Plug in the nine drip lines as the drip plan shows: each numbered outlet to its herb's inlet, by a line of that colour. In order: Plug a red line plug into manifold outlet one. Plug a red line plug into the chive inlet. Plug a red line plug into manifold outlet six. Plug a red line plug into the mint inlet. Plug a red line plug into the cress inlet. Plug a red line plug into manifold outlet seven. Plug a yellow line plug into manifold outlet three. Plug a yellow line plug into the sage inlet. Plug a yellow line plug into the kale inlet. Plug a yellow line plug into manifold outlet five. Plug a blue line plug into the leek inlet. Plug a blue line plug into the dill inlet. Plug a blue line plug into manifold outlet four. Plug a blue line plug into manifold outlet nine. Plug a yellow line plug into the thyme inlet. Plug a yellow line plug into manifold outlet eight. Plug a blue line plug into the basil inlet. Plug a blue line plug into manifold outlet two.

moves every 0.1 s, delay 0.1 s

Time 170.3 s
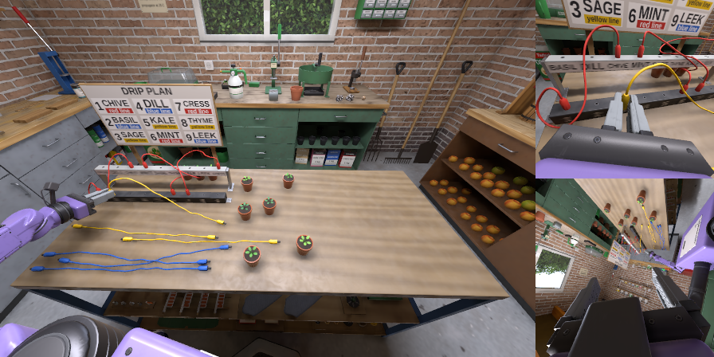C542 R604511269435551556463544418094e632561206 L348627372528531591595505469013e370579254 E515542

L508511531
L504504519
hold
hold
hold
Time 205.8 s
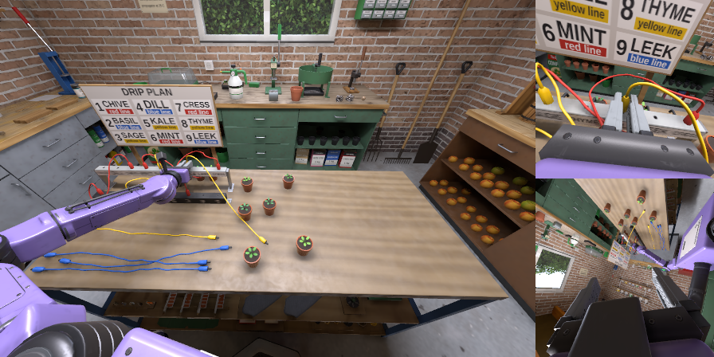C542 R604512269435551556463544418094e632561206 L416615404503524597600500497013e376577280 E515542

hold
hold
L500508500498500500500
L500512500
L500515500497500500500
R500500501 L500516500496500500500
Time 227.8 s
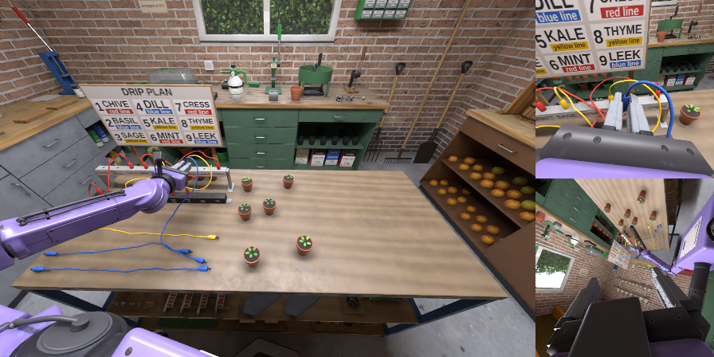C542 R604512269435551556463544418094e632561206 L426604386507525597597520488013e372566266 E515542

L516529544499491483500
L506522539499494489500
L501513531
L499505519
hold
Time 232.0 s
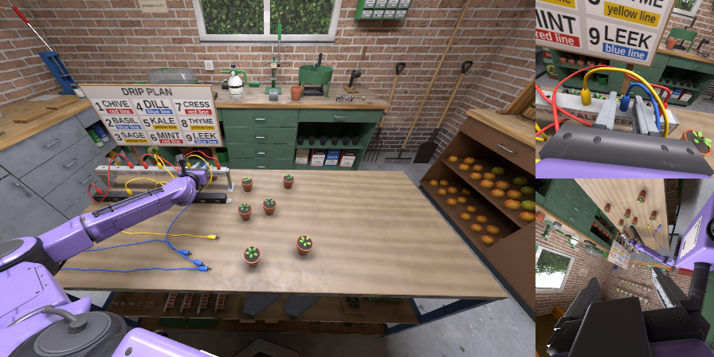C542 R604512269435551556463544418094e632561206 L431618403503526597600500497029e380588285 E515542

L499489467499504501500
L500480454498511502500
L493475449497519505500
L482479450497526507500
L468487454496530508500
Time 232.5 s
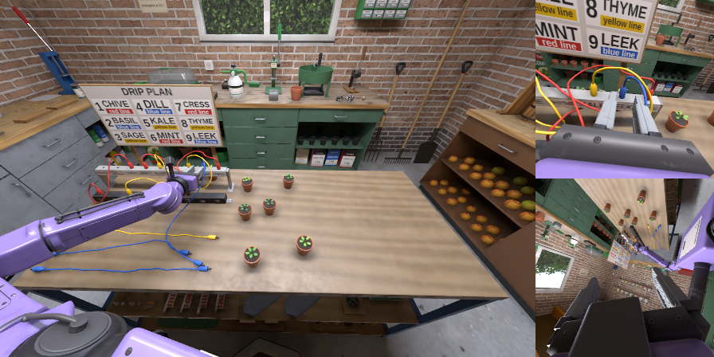C542 R604512269435551556463544418094e632561206 L430611388515527595599503484029e374576274 E515542

L456497458496532510500
L448505460496531511500
L444511461497530513500
L442513462498530514500
L441513463499529516500
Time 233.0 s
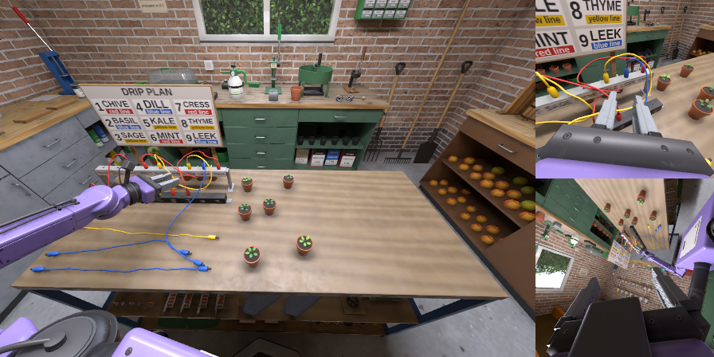C542 R604512269435551556463544418094e632561206 L412611372548536580582516444029e370565250 E515542

L441512464499528518500
L440512465499526520500
L439512465499524522500
L438512465498521524500
L436512466497519527500
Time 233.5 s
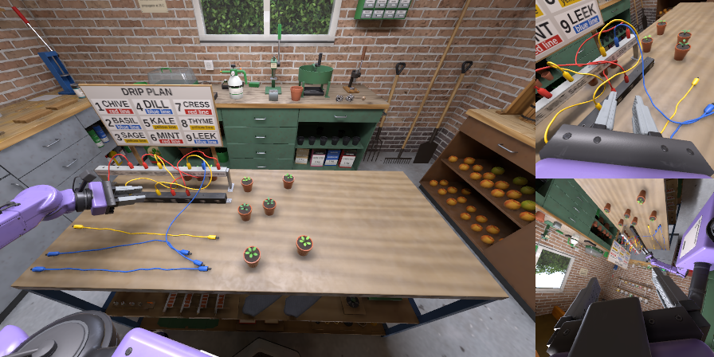C542 R604512269435551556463544418094e632561205 L387615357562552559549533419029e370567245 E515542

L435513466496516528500
L434513466494513530500
L433513466493510530500
L432513466491507531500
L432512466490505531500
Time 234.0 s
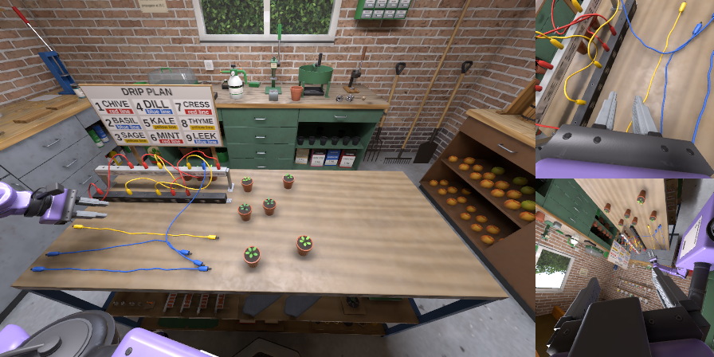C542 R604512269435551556463544418094e632561205 L361621343546578544516541410029e371564244 E515542

L431512466488504531500
L431511466486502530500
L431512466484501530500
L432514466483500530500
L438518468482499529500
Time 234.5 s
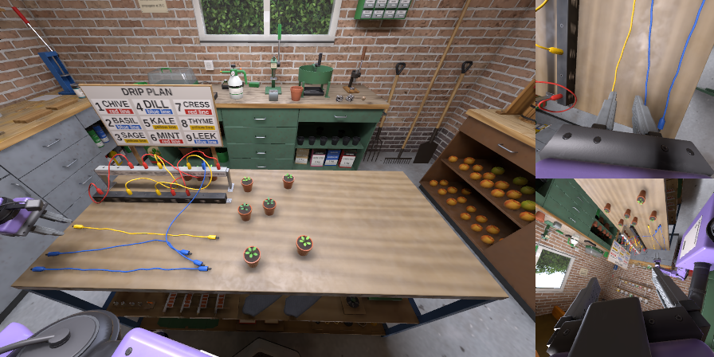C542 R604512269435551556463544418094e632561206 L333626329510596526498527404029e371560245 E515542

L449524473482499527500
L464527481484499523500
L479527489487499517500
L490521495491499512500
L496513497
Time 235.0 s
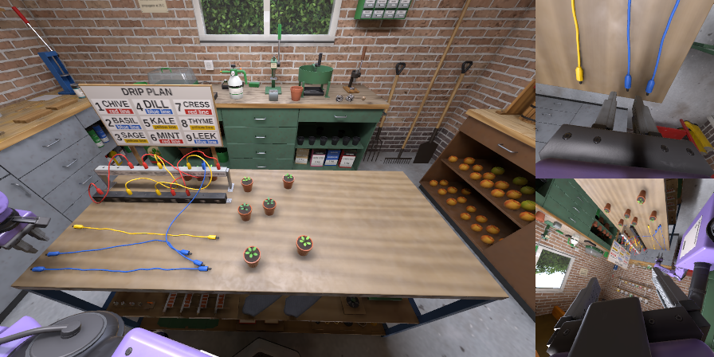C542 R604512269435551556463544418094e632561205 L316636320478597504494503400029e372558250 E515542

hold
hold
L500500500
hold
L501500501500499500500
L503501501500496500500
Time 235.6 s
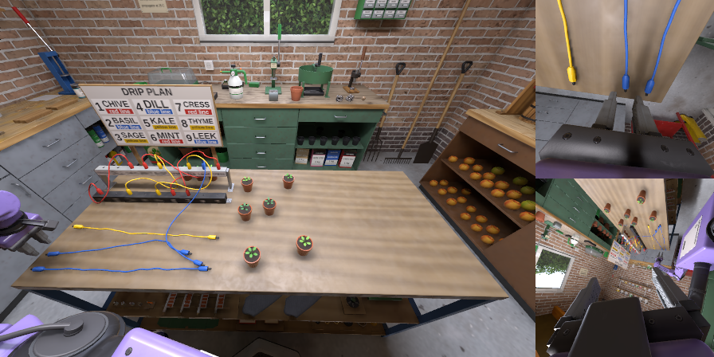C542 R604512269435551556463544418094e632561206 L315638320474597501494500400029e372558252 E515542

L506504501500492500500
L508514501500490500500
L508523501500489500500
L506527501
L503526501
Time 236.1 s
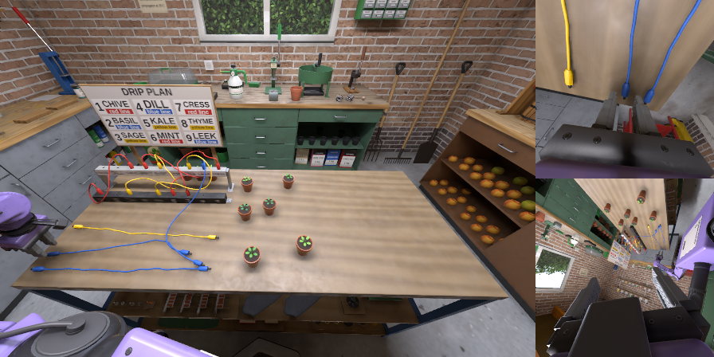C542 R604512269435551556463544418094e632561206 L318643321474597498506500400029e372559253 E515542

L501521500
L500516499
L500510500
hold
hold
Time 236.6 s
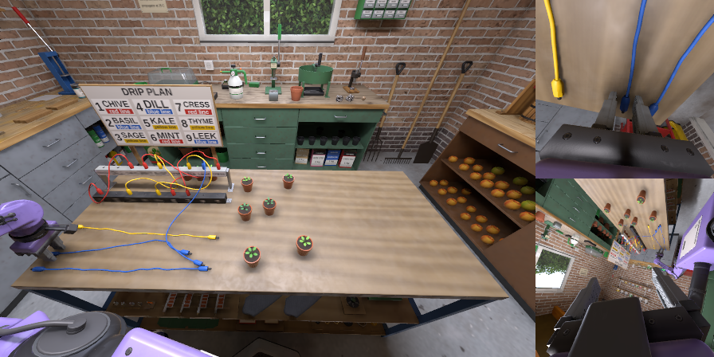C542 R604512269435551556463544418094e631561206 L318650321474597498508500400029e371562256 E515542

hold
L500502500500500500470
hold
hold
hold
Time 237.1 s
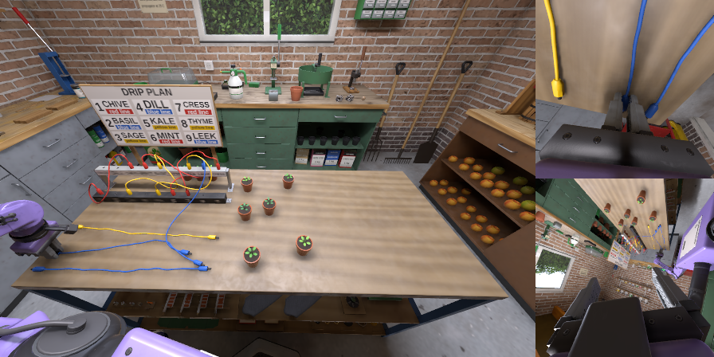C542 R604512269435551556463544418094e631561206 L318650321474596498508500400013e371562256 E515542

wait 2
L500490500500499499500
L501475500501497498500
L501455501503492495500
L503441501506487491500
L504433502509481487500
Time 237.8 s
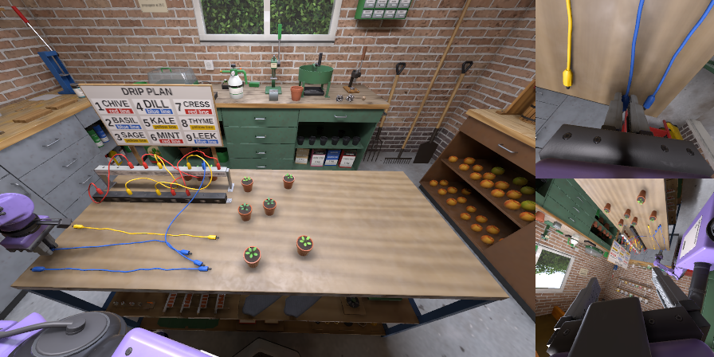C542 R604512269435551556463544418094e632561205 L319638321478598499515503401013e372558253 E515542

L505431504512478485500
L505431505515476484500
L505432506517475484500
L504431506520476483500
L504430507521477483500
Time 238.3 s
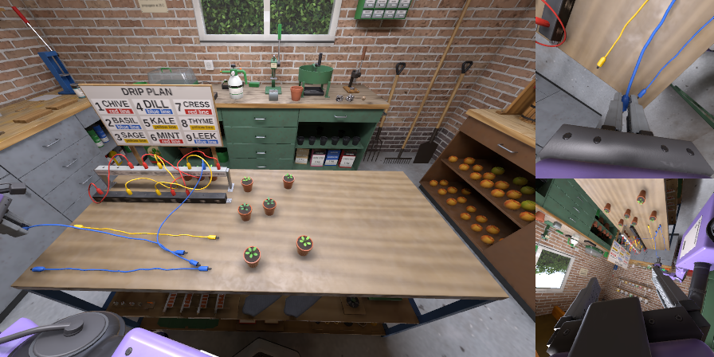C542 R604512269435551556463544418094e632561205 L320613322495599513545514412013e373554248 E515542

L504430508523479483500e503494484
L504430508525481483500e503496482
L503430508526483483500e502499483
L503429508528486483500e501501485
L506429508528491482500e500504489
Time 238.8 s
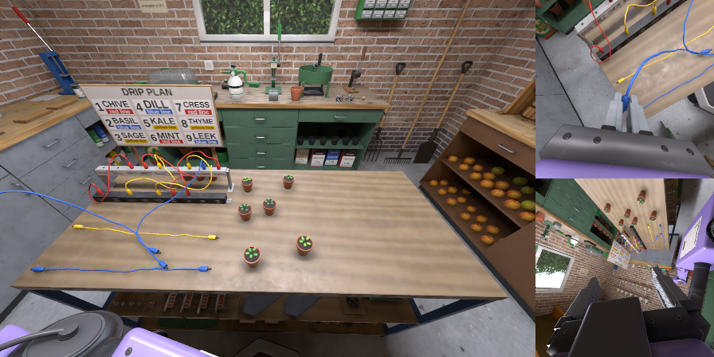C542 R604512269435551556463544418094e632561205 L322584326510588546572526436013e374551242 E515542

L510429508529495481500e499506492
L515431507529499480500e498509494
L521432507528502479500
L528434506527506478500
L535436505526509477500
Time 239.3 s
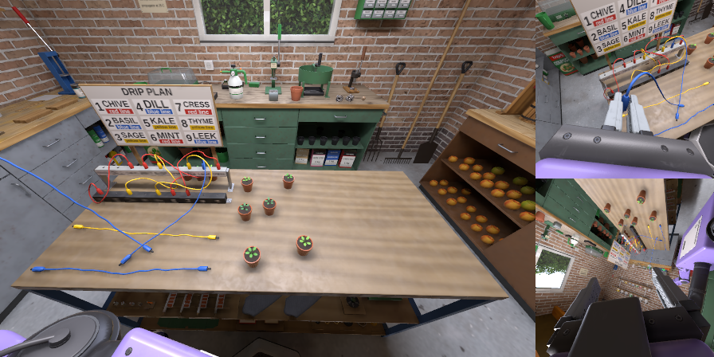C542 R604512269435551556463544418094e632561206 L327555329527557577583526451013e374553238 E515542

L540438504524511475500
L545440503523513475500
L547441502521515474500
L548441501519516474500
L546444500516515474500e495516504
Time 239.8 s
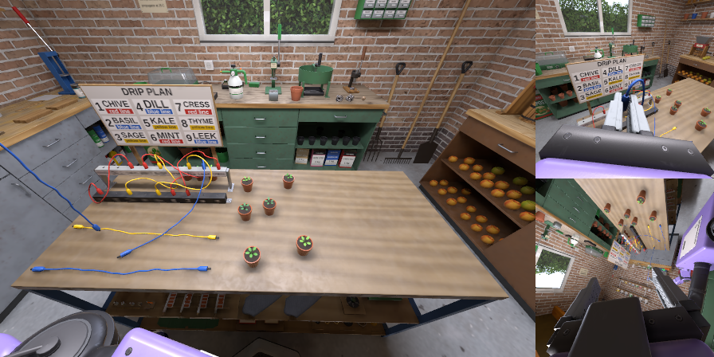C542 R604512269435551556463544418094e632561206 L344530330554516583582514444013e373558237 E515542

L542449500514514476500
L533459500511512480500
L524470500507509485500
L514483501504506491500
hold
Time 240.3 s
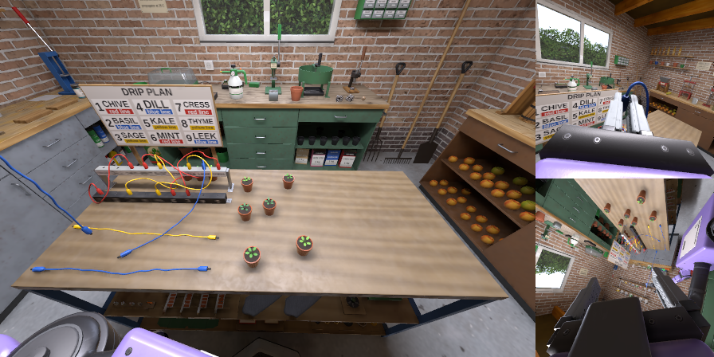C542 R604512269435551556463544418094e632561205 L359512330567485572573501432013e372563238 E515542

hold
L501500500
L501500500
hold
hold
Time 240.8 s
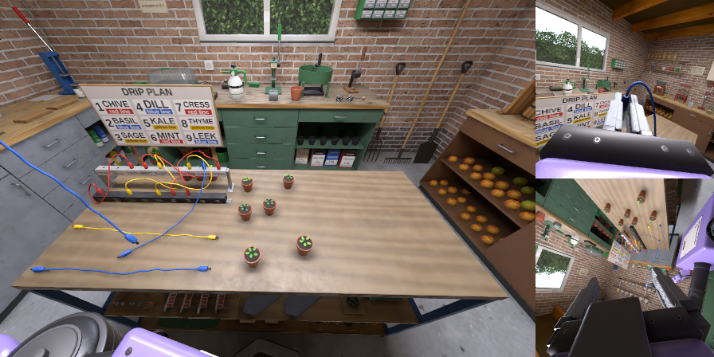C542 R604512269435551556463544418094e632561205 L360511330568483571572500431013e371564239 E515542

hold
hold
hold
hold
hold
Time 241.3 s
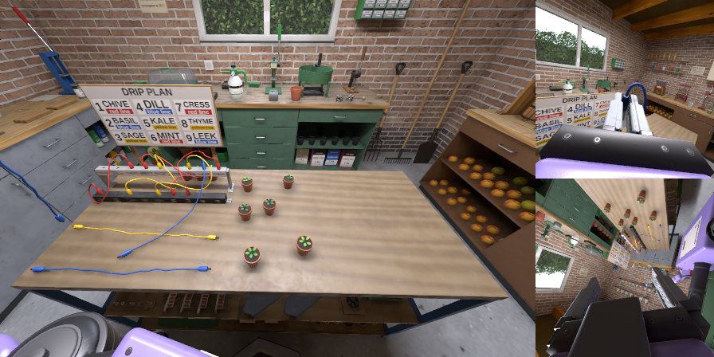C542 R604512269435551556463544418094e632561205 L360511330568483571572500431013e371564239 E515542

hold
hold
hold
hold
hold
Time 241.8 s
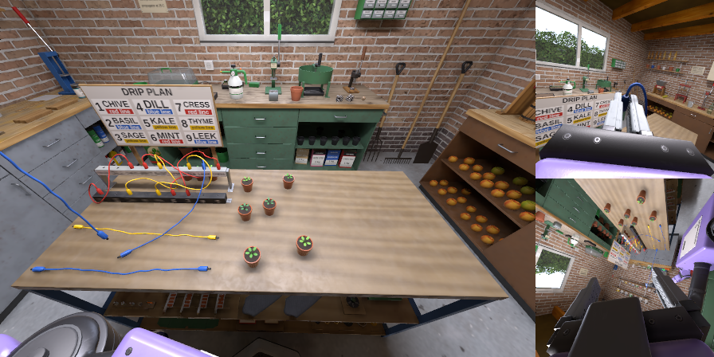C542 R604512269435551556463544418094e632561205 L360511330568483571572500431013e371564239 E515542

hold
hold
hold
hold
hold
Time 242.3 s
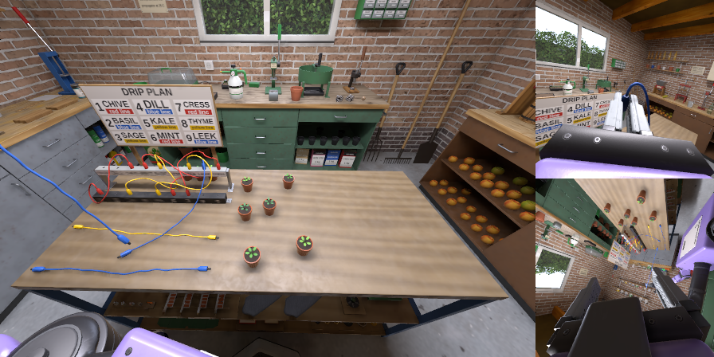C542 R604512269435551556463544418094e632561205 L360511330568483571572500431013e371564239 E515542

hold
hold
hold
hold
hold
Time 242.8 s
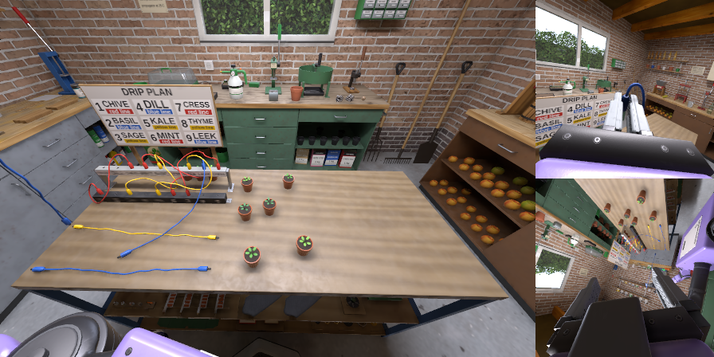C542 R604512269435551556463544418094e632561205 L360511330568483571572500431013e371564239 E515542

hold
hold
hold
hold
hold
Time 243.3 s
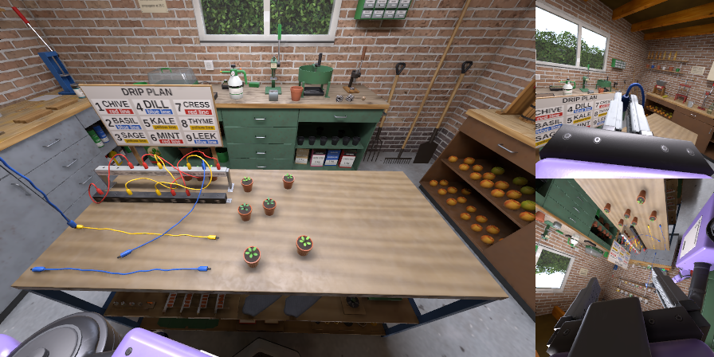C542 R604512269435551556463544418094e632561205 L360511330568483571572500431013e371564239 E515542

hold
hold
hold
hold
hold
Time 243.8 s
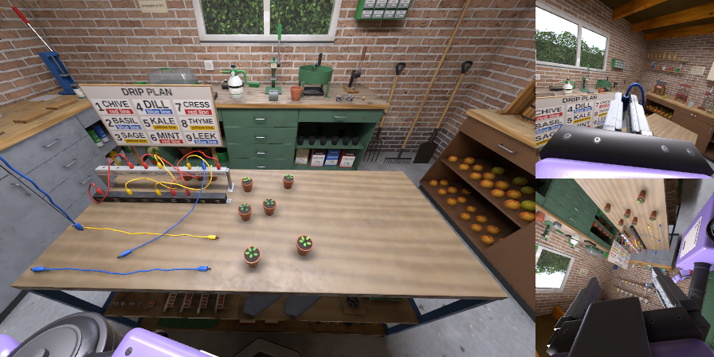C542 R604512269435551556463544418094e632561205 L360511330568483571572500431013e371564239 E515542

hold
hold
hold
hold
hold
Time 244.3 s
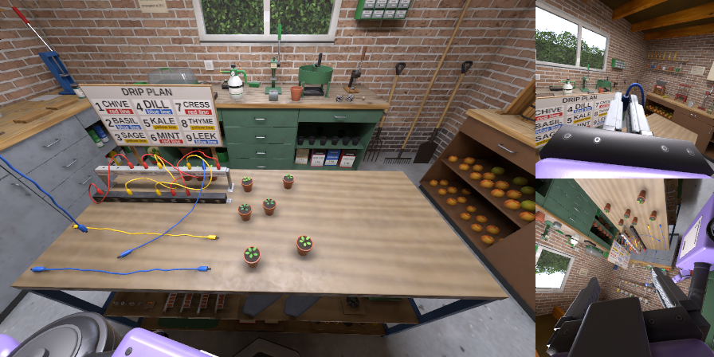C542 R604512269435551556463544418094e632561205 L360511330568483571572500431013e371564239 E515542

hold
hold
hold
hold
hold
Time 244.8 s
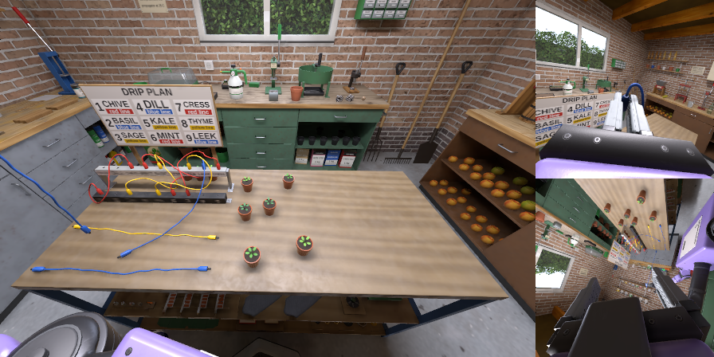C542 R604512269435551556463544418094e632561205 L360511330568483571572500431013e371564239 E515542

hold
hold
hold
hold
hold
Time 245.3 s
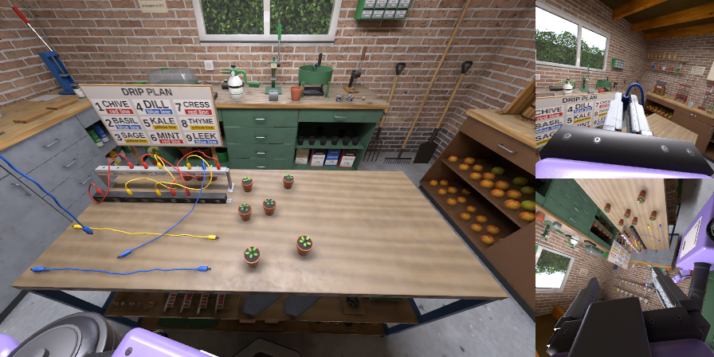C542 R604512269435551556463544418094e632561205 L360511330568483571572500431013e371564239 E515542

hold
hold
hold
hold
hold
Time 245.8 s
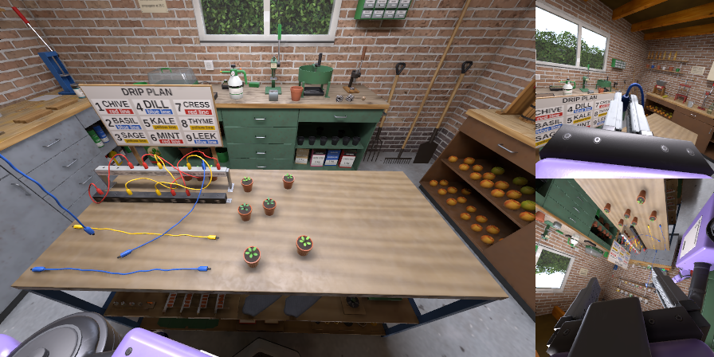C542 R604512269435551556463544418094e632561205 L360511330568483571572500431013e371564239 E515542

hold
hold
hold
hold
hold
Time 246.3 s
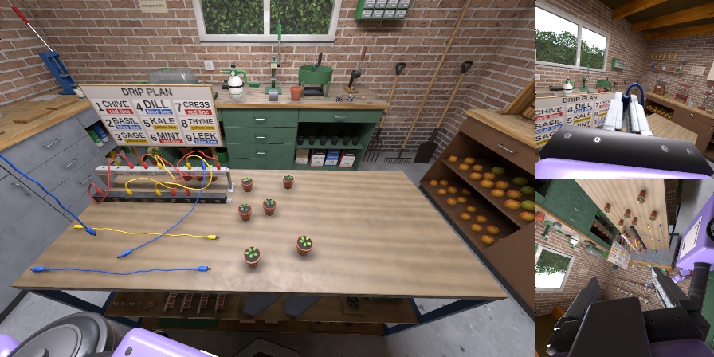C542 R604512269435551556463544418094e632561205 L360511330568483571572500431013e371564239 E515542

hold
hold
hold
hold
hold
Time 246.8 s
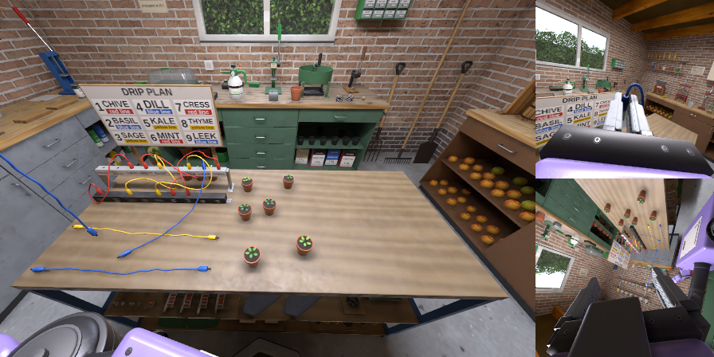C542 R604512269435551556463544418094e632561205 L360511330568483571572500431013e371564239 E515542

hold
hold
hold
hold
hold
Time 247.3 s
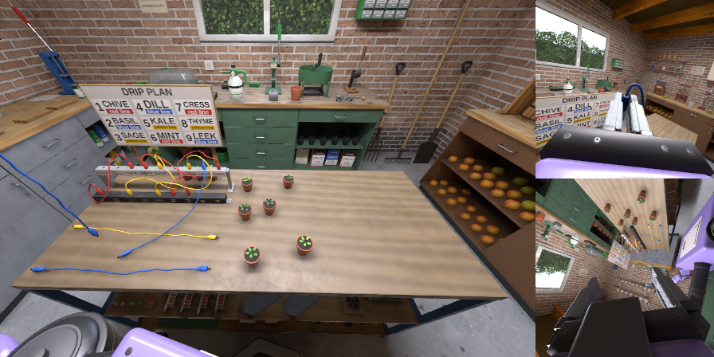C542 R604512269435551556463544418094e632561205 L360511330568483571572500431013e371564239 E515542

hold
hold
hold
hold
hold
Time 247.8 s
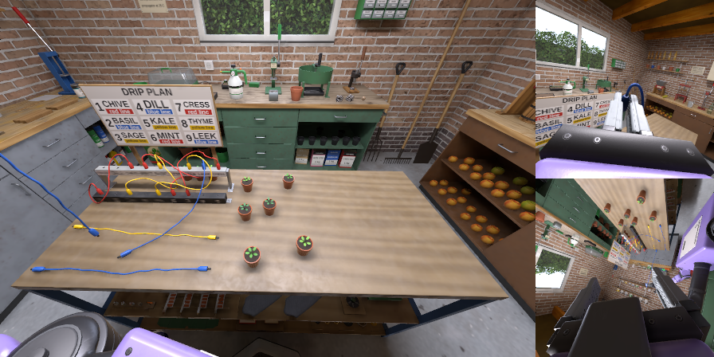C542 R604512269435551556463544418094e632561205 L360511330568483571572500431013e371564239 E515542

hold
hold
hold
L497511505500498502500
L494523512500496504500
L489539519500493508500
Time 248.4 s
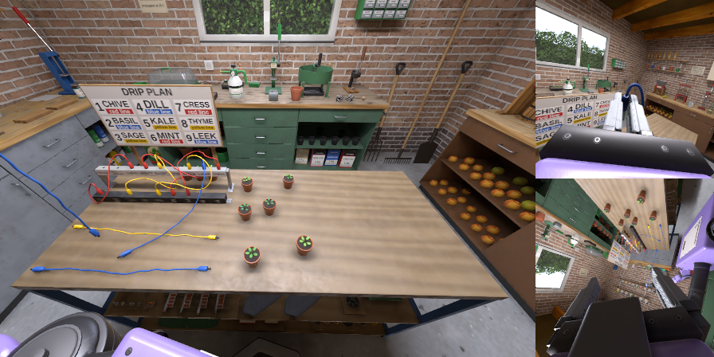C542 R604512269435551556463544418094e632561205 L360511330568483571573501431013e371564239 E515542

L486550524500490510500
L485559525500489512500
L487563524500488512500
L489565521500487512500
L491565520500486511500
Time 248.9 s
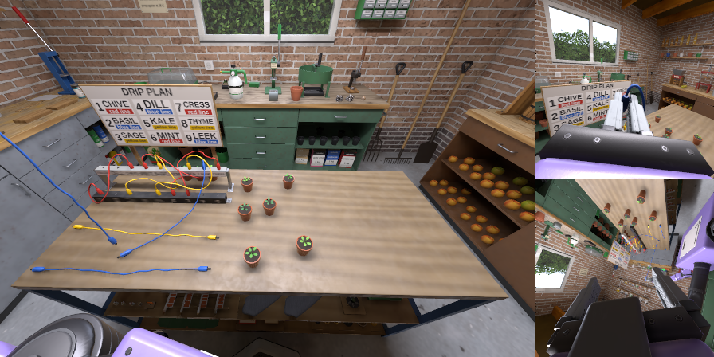C542 R604512269435551556463544418094e632561205 L355531339560491580580511441013e371568236 E515542

L491564523499486510500
L489562527498485509500
L487559533497485506500
L485557538496484504500
L484554541495484502500
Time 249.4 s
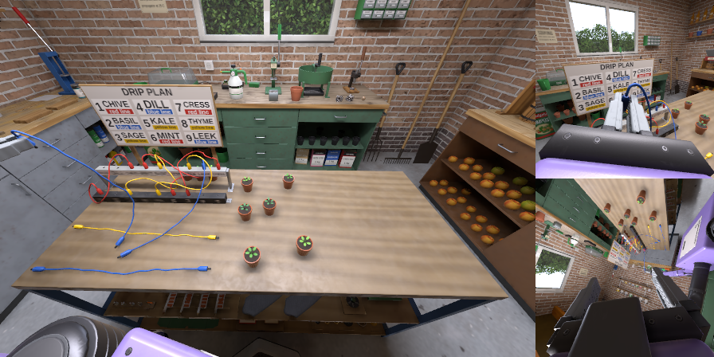C542 R604512269435551556463544418094e632561206 L350557350543499590588522458013e372574232 E515542

L482552543494484500500
L482551543493484497500
L482550544492485495500
L482550544491486494500
L482550545490487493500
